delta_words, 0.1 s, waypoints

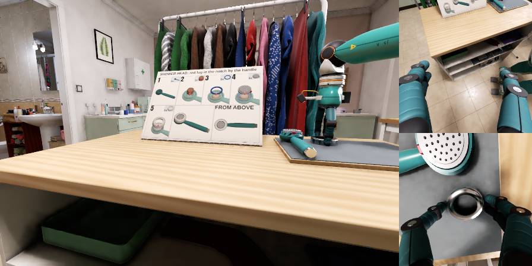R 375 94 514, -1 100 1, 44 0 90, 72, tips 0 -45 146, 12 44 147, -12 44 146. L -421 -105 62, 46 66 60, 75 6 -65, 126, tips 0 75 145, 12 -74 147, -12 -74 147. Base. Head -45 9. Camera 984, 0 16 99, 100 0 0

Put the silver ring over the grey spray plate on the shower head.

R right 0 tipaway 0 close 14t500506500i500491500m500491500 B501500500 E502500
